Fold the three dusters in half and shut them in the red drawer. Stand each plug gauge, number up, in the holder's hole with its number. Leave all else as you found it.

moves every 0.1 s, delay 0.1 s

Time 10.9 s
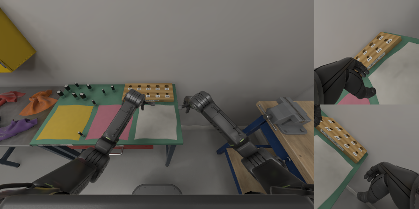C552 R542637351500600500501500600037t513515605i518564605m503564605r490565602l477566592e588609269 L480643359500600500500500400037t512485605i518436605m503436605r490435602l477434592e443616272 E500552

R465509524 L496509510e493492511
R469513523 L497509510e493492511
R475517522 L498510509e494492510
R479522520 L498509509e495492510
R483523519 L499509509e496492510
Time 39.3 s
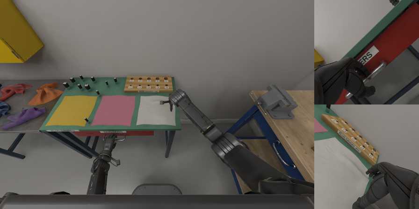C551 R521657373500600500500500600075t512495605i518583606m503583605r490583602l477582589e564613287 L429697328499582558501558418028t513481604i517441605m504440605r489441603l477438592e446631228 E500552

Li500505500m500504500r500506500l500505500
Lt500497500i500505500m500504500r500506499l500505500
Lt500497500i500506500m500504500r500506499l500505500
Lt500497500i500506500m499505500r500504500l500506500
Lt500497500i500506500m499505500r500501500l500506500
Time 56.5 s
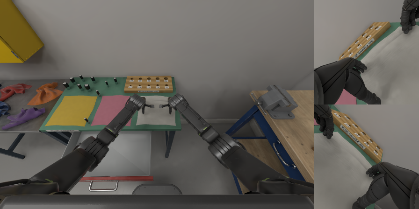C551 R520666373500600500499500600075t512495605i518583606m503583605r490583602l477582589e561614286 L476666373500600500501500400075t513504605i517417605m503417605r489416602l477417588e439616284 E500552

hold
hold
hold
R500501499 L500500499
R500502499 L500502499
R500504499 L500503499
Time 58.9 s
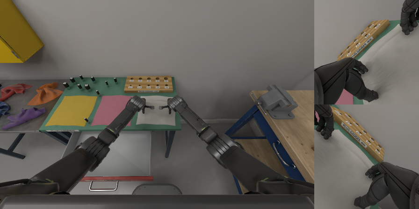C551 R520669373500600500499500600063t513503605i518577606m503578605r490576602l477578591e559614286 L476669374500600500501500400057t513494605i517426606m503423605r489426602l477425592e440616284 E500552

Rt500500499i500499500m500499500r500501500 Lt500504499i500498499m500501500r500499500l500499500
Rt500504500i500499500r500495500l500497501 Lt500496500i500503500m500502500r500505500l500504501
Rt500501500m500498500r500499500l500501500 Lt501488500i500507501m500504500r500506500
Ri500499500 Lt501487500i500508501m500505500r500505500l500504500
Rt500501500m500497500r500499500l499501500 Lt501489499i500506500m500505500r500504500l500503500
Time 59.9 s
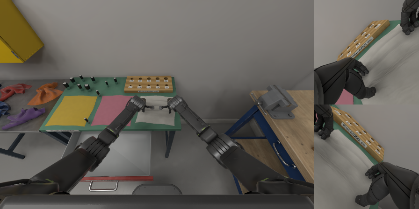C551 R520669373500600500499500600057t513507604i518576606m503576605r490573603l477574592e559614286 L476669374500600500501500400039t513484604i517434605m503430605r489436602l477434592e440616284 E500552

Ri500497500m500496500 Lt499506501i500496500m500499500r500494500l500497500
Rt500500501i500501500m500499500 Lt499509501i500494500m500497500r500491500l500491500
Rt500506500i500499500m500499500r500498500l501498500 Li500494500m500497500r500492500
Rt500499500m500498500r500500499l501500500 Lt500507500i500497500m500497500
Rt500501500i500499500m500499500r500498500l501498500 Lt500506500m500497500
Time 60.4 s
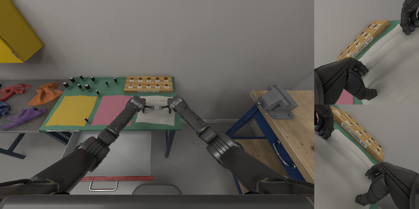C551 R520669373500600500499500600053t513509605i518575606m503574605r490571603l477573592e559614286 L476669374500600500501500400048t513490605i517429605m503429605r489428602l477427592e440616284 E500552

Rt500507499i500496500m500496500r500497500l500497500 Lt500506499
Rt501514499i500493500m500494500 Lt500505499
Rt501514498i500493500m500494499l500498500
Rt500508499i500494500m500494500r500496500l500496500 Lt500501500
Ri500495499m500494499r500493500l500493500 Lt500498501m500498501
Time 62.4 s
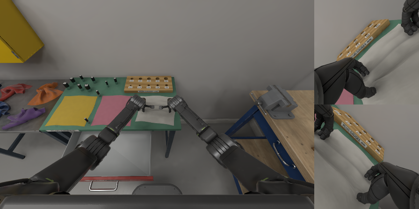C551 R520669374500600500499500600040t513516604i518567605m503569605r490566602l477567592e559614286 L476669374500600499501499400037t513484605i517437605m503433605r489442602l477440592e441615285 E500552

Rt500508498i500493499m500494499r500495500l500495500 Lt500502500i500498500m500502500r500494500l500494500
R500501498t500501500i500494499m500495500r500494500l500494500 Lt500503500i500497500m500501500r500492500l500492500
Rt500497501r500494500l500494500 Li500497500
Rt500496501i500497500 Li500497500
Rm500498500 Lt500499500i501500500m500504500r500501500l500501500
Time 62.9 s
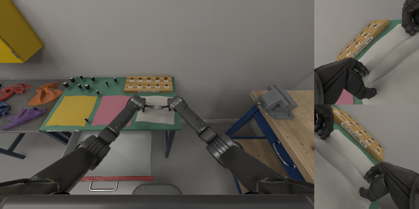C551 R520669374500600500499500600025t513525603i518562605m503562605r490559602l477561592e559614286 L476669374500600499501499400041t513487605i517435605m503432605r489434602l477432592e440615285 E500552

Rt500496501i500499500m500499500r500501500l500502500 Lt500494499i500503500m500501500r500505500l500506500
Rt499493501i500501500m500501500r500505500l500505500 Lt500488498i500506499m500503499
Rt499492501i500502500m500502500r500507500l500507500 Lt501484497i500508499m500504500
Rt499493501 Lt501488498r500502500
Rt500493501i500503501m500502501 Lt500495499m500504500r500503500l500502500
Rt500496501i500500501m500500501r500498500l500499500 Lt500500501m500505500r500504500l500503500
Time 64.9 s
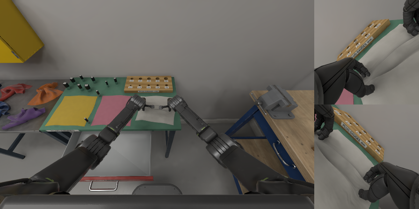C551 R520669374500600500499500600022t513524603i518558605m503560605r490556603l477558592e559614286 L476669375500600500501500400025t513477604i518444605m503436605r489443602l477442592e441615285 E500552

Rt500505499i500494499m500496500r500496500l500496500 L500500508t501488497i500506499m500503500
R500500501t500504499i500494499m500496500l500496500 L500500508r500502500l500502500
R500500501t500503499i500494499m500496499r500496500l500496500 L499500506r500502500
Rt500503499l500497500 L499500504t500496499i500503499m500501500r500503500l499503500
Rt500502500m500498500r500497500l500497500 Li499503499r500503500
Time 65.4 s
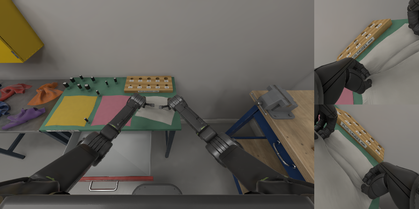C551 R520669375500600500499500600005t514534601i518550604m504553604r490552603l477553592e559614287 L476669378500600499501499400006t514464601i518451604m504442604r489445602l477443592e443613287 E500552

Rt500500501r500497499 Ll500503500
Rt499497501i500499500l500498500 Lt500497500
Rt499496502m500500501r500498500 Lt500499500i500502500m500500501
Rt499496502i500500501r500498500l500498500 Lt500501501i500501500m500499501r500501500
Rt500496501 L500500499t500502501l500501500
Rm500499501r500498500l500498500 Lr500502500
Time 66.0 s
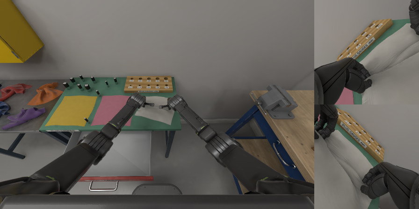C551 R520669375500600500499500600006t513531603i518549604m504551604r490548602l477549592e558613287 L476669379500600500501500400005t513465602i517451604m504443604r489448602l477447592e443613288 E500552

Lt500496499i500503499m500501500
Lt500495498
Rt500499501 Li500503499l500501500
hold
hold
Rr500499500l500499500
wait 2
R500499498499500500500
R500497497497499500500i500501500r500501500l500502500
R499495495t500495500i500506500m500505500r499509500l500506500
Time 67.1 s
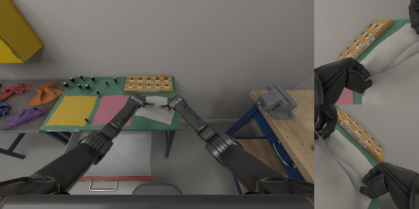C551 R520669375500600500499500600009t513528604i518549605m503551605r490545602l476546592e558613287 L476669379500600500501500400005t513465602i517452604m504443604r489450602l477449592e443613288 E500552

R498494493497500500500t500497500i500504500m500503500r500508500l500508500
R497495492t500492500i500509500m500508500r500512500l500511500
R496497491t500498500i500503500m500502500r500505500l500507500
R496498491501500500500t500493500i500507500m500507500r500508500l501508500
R496499490502500500500t500498500i500502500m500502500r500503500l501504500
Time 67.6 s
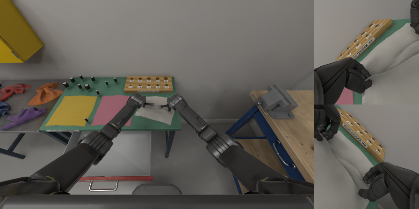C551 R519668372500600497499503600023t513522604i518557605m503557605r490557602l476558592e559614287 L476669379500600500501500400005t513465602i517452604m504443604r489450602l477449592e443613288 E500552

R497499491503500500500t500493500i500507500m500507500r500508500l500508500
R497500492503500500500t500489500i500511500m500510500r500511500l500511500
R498500495504500500500t500488500i500512500m500512500r500512500
R498501496504500501500m500508500
R499502497l500504499
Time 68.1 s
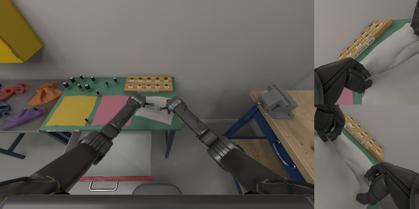C551 R518668370500600500499500600048t513509604i518570605m503570605r490571603l477571592e560616284 L476669379500600500501500400005t513465602i517452604m504443604r489450602l477449592e443613288 E500552

R500503498
R500503499501500500500
R500503499
hold
hold
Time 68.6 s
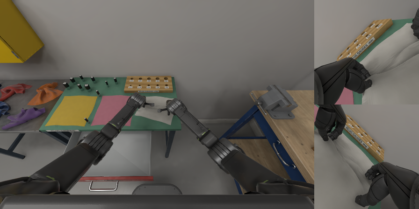C551 R518669370500600503499497600053t513507604i518572605m503572605r490573602l477574591e560617283 L476669379500600500501500400005t513465602i517452604m504443604r489450602l477449592e443613288 E500552

hold
R500501500t500501500i500498500m500499500r500499500l500498500
R501501501t500508500i500496500m500498500r500494500l500493500
R501501502t501520498i499490500m500495499r500493500
R502501503501500500500t502531494i499485499m500492499
R502501504t503532492i499485498m500491499r500496500l500497500
R502500504t502520494i500487498m500490499r500493500l500493500
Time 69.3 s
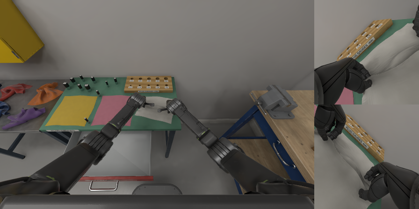C551 R518669371500600503499497600022t514528602i517560605m503565604r490566602l477567591e560616283 L476669379500600500501500400005t513465602i517452604m504443604r489450602l477449592e443613289 E500552

R501499503t500503500i500493499r500491500l500491500
R501499502t499496503i500496500m500495500r500491500l500492500
R502500502t498492503i500499500m500499500r500497500l500497500
R502500503t498488504i500505501m500502501r500501500l500502500
R502500503t498484503i501508501m500504501r500505500l500505500
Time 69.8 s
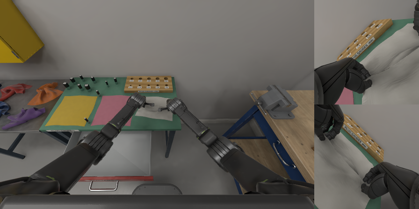C551 R518669372500600503499497600009t514533601i517553604m503557604r490556603l476558592e560616284 L476669379500600500501500400005t513465602i517452604m504443604r489450602l477449592e443613288 E500552

R501500503t499489503i501505501m500501501r500502500l500502500
R501500502t499491502i500502501
R501500502t499493501
R502501501t499493501
Rt499493501
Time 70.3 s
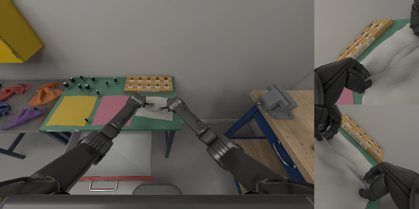C551 R519669373500600503499497600024t513523604i517559606m503559605r490559603l476561592e559615285 L476669379500600500501500400005t513465602i517452604m504443604r489450602l477449592e443613288 E500552

Rt499493501
R501501499t499493501
hold
Rt498493501
Rt498492501
hold
R501501499t499498500i500498499r500496500l501496500
R501501500t500506499i500495499m500498500r500494500l501494500
R502501501t499503500i500497500m500496500r500497500l500497500
R502501502t499504500i500498500m500499500r500497500l500497500
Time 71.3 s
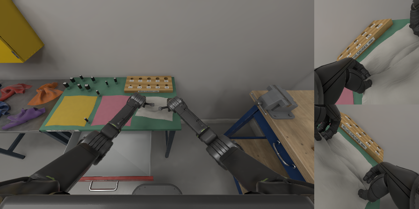C551 R519669374500600503499497600025t514521604i517557605m503559605r490557603l477559592e559615285 L476669379500600500501500400005t513465602i517452604m504443604r489450602l477449592e443613288 E500552

R502501504499500500500t499500500m500499500l500499500
R502501504l500498500
R502501504t499509498i500497499m500498499r500497500l500497500
R502501503t498501500i500499500m500498500r500498500l500498500
R502501503i500497501m500496501r500497499l500497500
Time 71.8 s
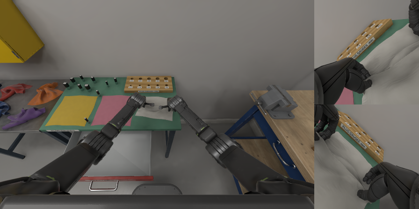C551 R519669375500600502499498600024t515519605i517555605m503556605r490553603l477555592e559614287 L476669379500600500501500400005t513465602i517452604m504443604r489450602l477449592e443613289 E500552

R502501504m500496501
Ri500496500m500495500r500499500
R502501502t499510498i500497499m500498499r500497500l500497500
Rt499519496i500494498m500498498l500497500
Rt500524493i500492497m500497498r500497500
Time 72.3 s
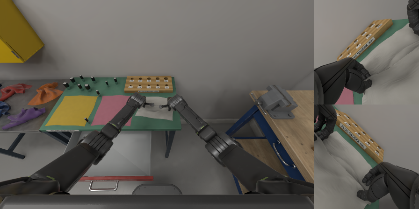C551 R520669376499600502499498600020t515518605i517550605m503550605r490549602l477551592e558613288 L476669379500600500501500400005t513465602i517452604m504443604r489450602l477449592e443613289 E500552

Rr500498500
Rt501513496m500497500r500498500l500498500
Rm500497499
Ri499494498
Ri499493498m500496499r500498500l500498500
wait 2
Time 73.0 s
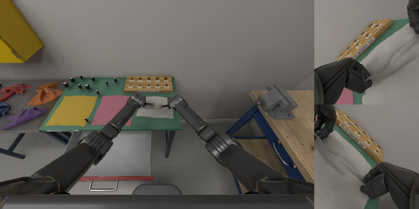C551 R520669376500600502499498600005t514531603i517548605m503549605r489545602l476546592e558613287 L476669379500600500501500400005t513465602i517452604m504443604r489450602l477449592e443613288 E500552

Rr500498500
hold
Ri500493498l501499500
Rm500496499
hold
Ri500493497
Ri500492497m501496498
Rr500499500 L500499499t501493498i500504499m500501500
R500498499t500512496 L500497499t501492497i500505499
R500496499499500500500 L500495499
R500493500 L500493499m500502500r500501500
R500491500l500499500 L500491499t501492497i500506498l500501500
R500489499 L500489498r500501500
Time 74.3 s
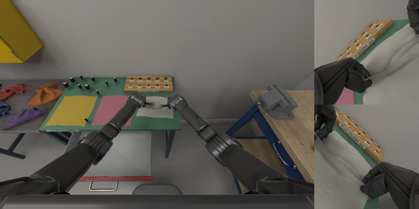C551 R520669376500600502499498600004t514531603i518547605m504548605r489542603l477544592e558613287 L476668379500600500501500400004t513465602i517452604m504444604r489450602l477449592e443613288 E500552

R500488499m500496499 L499489498r500501500
R500488499r500499500 L499488498m500501500
R500488500499500500500 L499488498t501492497r500501500
R500488500t500510497 L500488498
R500488500 L500488498i499507498l500501500
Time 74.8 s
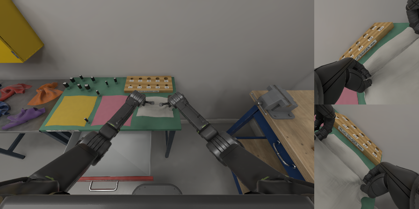C551 R520665376500600501499499600000t514533603i518546605m504546605r489542603l477543592e559613288 L476665378500600500501500400003t514464602i518452605m504446604r489451603l477450592e441613288 E500552

R501489499 L500489498
R501489499t500511496m500496499l500499500 L500489498r500501499
R500490499i499492498r500499500 L500490498t501491497
R500491499 L500492498m500501500
Ri500491497 L500494499r500501500
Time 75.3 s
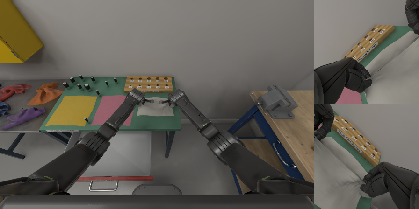C551 R520660377500600500499500600000t514533603i517546605m503546605r489541603l477543592e560612288 L476660378500600500501500400003t513464602i517452605m504446604r489452602l477450592e440613287 E500552

Rt500512495m500496498r500499500l500499500 Li500508497l499501500
Lt501491496r500502500
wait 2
R500499499
R500497499 L500497498
R500493499 L500493498501500500500
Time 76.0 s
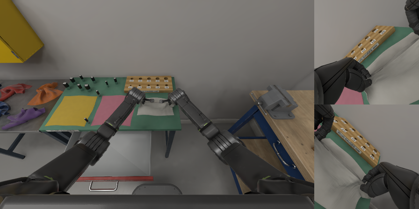C551 R520659377500600500499500600000t515533603i519545605m503545605r489540603l477541592e560612288 L476659378500600500501500400002t513464603i518452605m504447604r489453602l477451592e440613287 E500552

R500488499 L500489497
R500485498501500500500 L500485497502500500500
R500482498 L500483497
R500481498502500500500 L500481497502500500500e493497502
R500479498502500500500 L500479497e488494505
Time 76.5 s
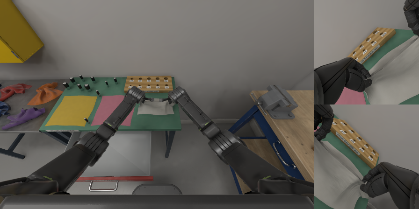C551 R520656377500600501499499600000t515533603i519545605m503545605r489540603l477541592e561612288 L476656378500600501501501400002t513464603i518452605m504447604r489453602l477451592e439613287 E500552

R500478498502500500500 L500478497502500500500e486493506
R500478498502500500500 L500477497502500500500
R500477499502500500500 L500478496502500500500
R500478498502500500500e506494504 L500478496
R500477498502500500500 L500478496502500500500
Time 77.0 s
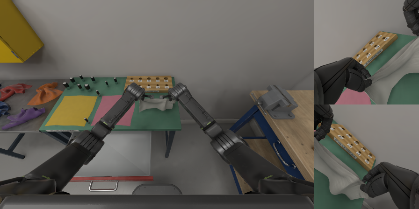C551 R520648376500600503499497600000t515533603i519545605m503545605r489540603l477541592e563611289 L476648377500600504501504400002t513464603i518452605m504447604r489453602l477451592e435611288 E500552

R500479498502500500500 L500479497
R501480498 L500479497502500500500
R500481498502500500500 L500481497
R501483498 L500482497502500500500
R500486499 L500486497
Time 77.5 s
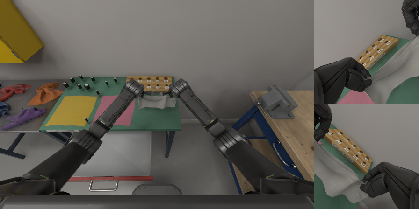C551 R520641376500600506499494600000t515533603i519545605m503545605r489540603l477541592e565610290 L476641376500600506501506400002t513464603i518452605m504447604r489454602l477451592e433611288 E500552

hold
R500495499
hold
hold
hold
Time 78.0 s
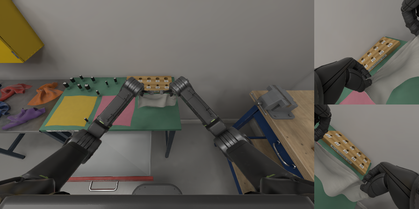C551 R520637376500600507499493600000t515533603i519545605m503545605r489540603l477541592e565609290 L476637376500600507501507400002t513464603i518452605m504447604r489454602l477451592e433611289 E500552

hold
hold
hold
hold
hold
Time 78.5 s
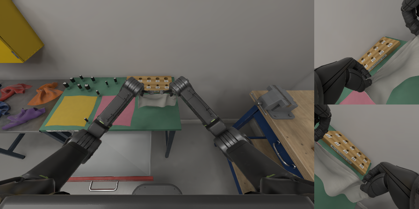C551 R520637376500600507499493600000t515533603i519545605m503545605r489540603l477541592e565609290 L476637376500600507501507400002t513464603i518452605m504447604r489454602l477451592e433611288 E500552

hold
hold
hold
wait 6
R500499502 L500499503
R500500506 L499500506
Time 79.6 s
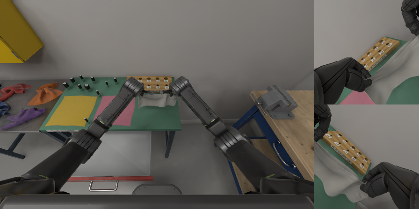C551 R520637376500600507499493600000t515533603i519545605m503545605r489540603l477541592e565609290 L476637376500600507501507400002t513464603i518452605m504447604r489454602l477451592e433611288 E500552

R500501509 L500500509499500500500
R500501511499500500500 L500501510
R500501511 L500501511e504491511
R500501512499500500500e496489512 L500501512499500500500e502489512
R500501512499500500500e498487513 L500501513e501487514
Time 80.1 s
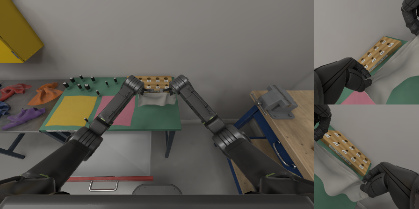C551 R520637379500600506499494600000t515533603i519545605m503545605r489540603l477541592e564608292 L476637379500600506501506400002t513464603i518452605m504447604r489454602l477451592e434609291 E500552

R500501513e498485514 L499501514499500500500e502486514
R500501514499500500500 L499502514e505487513
R500502514 L499502514499500500500
R500503513499500500500 L500503513499500500500
R500504511499500500500 L500504511
